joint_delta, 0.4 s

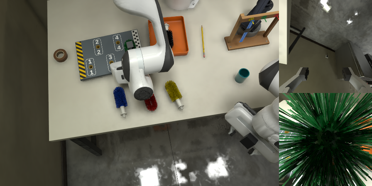R joints -6 43 30 112 -44 93 -5, 484 -284 53, -47 -70 -53, -83 55 0, 33. L joints 49 0 -36 158 7 -3 2, 516 263 170, 40 -9 -91, 10 99 -5, 70. Camera 826 150 1013, -23 -29 -93, -68 73 -6

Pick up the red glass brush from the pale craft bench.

R502489503522479486490481 L500500500500499500501500
